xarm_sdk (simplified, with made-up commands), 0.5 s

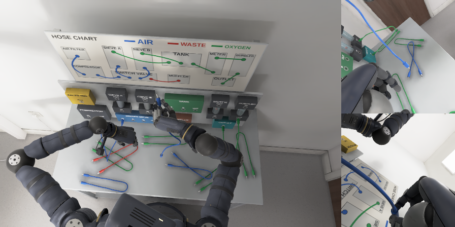R 484 -26 647, 94 35 -3, -35 94 -1, 1, tips 15 36 124, 16 59 126, 7 45 63, -10 43 56, -22 42 51. L 429 130 305, 1 5 -100, -4 100 5, 21, tips 15 -21 124, 15 -72 125, 6 -44 74, -10 -40 66, -22 -39 60. Base. Camera 83 -102 1442, 42 4 -91, 8 -100 -1
right.set_servo_cartesian([484.2, -25.9, 647.3, -170.2, 88.2, -149.7])
right.set_gripper_position(7)
right.move_thumb(14.6, 36.4, 123.9)
right.move_index(15.6, 59.5, 126.3)
right.move_middle(6.6, 44.9, 62.8)
right.move_ring(-10.5, 43.4, 55.6)
right.move_little(-21.9, 41.9, 50.6)
left.set_servo_cartesian([428.9, 129.5, 305.1, 177.3, 0.4, -177.7])
left.set_gripper_position(190)
left.move_thumb(14.8, -21.4, 124.0)
left.move_index(15.4, -71.8, 125.4)
left.move_middle(5.8, -43.9, 74.1)
left.move_ring(-10.1, -40.2, 65.9)
left.move_little(-21.6, -39.2, 59.8)
base.move(0.0, 0.0, 0.0)

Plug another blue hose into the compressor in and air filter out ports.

right.set_servo_cartesian([483.8, -26.0, 647.6, -170.8, 88.3, -150.2])
right.set_gripper_position(0)
right.move_thumb(15.6, 51.3, 118.3)
right.move_index(17.9, 43.1, 120.3)
right.move_middle(6.6, 44.9, 63.0)
right.move_ring(-10.7, 43.7, 55.4)
right.move_little(-21.5, 41.9, 50.6)
left.set_servo_cartesian([453.6, 15.6, 226.9, 172.7, -28.1, -159.2])
left.move_thumb(14.9, -21.2, 124.0)
left.move_index(15.3, -71.7, 125.4)
left.move_middle(5.7, -43.5, 73.8)
left.move_ring(-10.2, -40.2, 66.1)
left.move_little(-21.3, -39.1, 59.8)
base.move(-0.1, 0.0, 0.0)
